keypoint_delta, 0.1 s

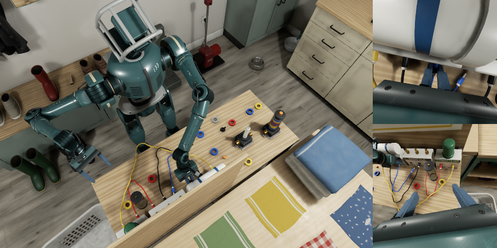R -390 995 331, 52 77 -38, -60 0 -80, 84. L 6 1209 346, 22 92 -32, -83 0 -56, 13. Base. Camera 1264, -1 87 50, 100 1 0

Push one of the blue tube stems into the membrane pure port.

R500500501 L498498501488499492511499507 B500500500
